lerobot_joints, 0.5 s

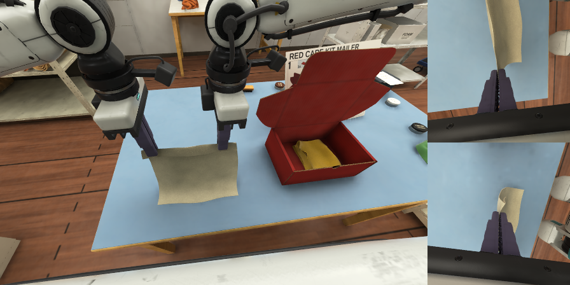R joints 122 21 -110 107 -63 76 -15, 385 -53 175, 0 0 -100, -100 -4 0, 3. L joints 96 36 -80 115 100 -100 -8, 382 123 176, 0 0 -100, -100 -4 0, 3. Torso joints 325. Base. Head -6 52. Camera 145 -7 487, 62 -6 -78, -10 -100 0
{"right_j1.pos": 121.7, "right_j2.pos": 21.3, "right_j3.pos": -109.7, "right_j4.pos": 107.3, "right_j5.pos": -63.0, "right_j6.pos": 75.6, "right_j7.pos": -14.7, "right_grip.pos": 2, "left_j1.pos": 95.9, "left_j2.pos": 36.5, "left_j3.pos": -80.4, "left_j4.pos": 114.6, "left_j5.pos": 100.1, "left_j6.pos": -99.7, "left_j7.pos": -8.5, "left_grip.pos": 2, "t1.pos": 324.9, "forward.pos": 0.0, "left.pos": 0.0, "turn_left.pos": 0.0, "pan.pos": -5.6, "tilt.pos": 51.7}

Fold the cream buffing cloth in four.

{"right_j1.pos": 118.1, "right_j2.pos": 19.0, "right_j3.pos": -112.4, "right_j4.pos": 100.3, "right_j5.pos": -65.2, "right_j6.pos": 74.0, "right_j7.pos": -19.5, "right_grip.pos": 4, "left_j1.pos": 93.2, "left_j2.pos": 35.2, "left_j3.pos": -82.4, "left_j4.pos": 108.0, "left_j5.pos": 95.4, "left_j6.pos": -98.0, "left_j7.pos": -14.4, "left_grip.pos": 4, "t1.pos": 325.7, "forward.pos": -0.1, "left.pos": 0.0, "turn_left.pos": 0.0, "pan.pos": -5.6, "tilt.pos": 51.7}
